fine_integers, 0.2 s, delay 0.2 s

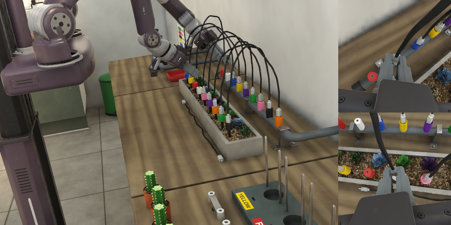R 495 25 158, 67 19 -71, 27 -96 0, 11. L 654 201 148, 49 -49 -72, -71 -71 0, 11. Base. Camera 201 -1372 589, 12 92 -37, 98 -18 -12
49541,2533,15752,-27902,-3828,-11409,1071,65429,20138,14842,24652,-10244,9997,1071,0,0,0

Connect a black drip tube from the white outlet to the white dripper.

50069,3030,13995,-27843,-3682,-11483,0,65697,18332,12743,24630,-10082,10038,0,5,-5,1
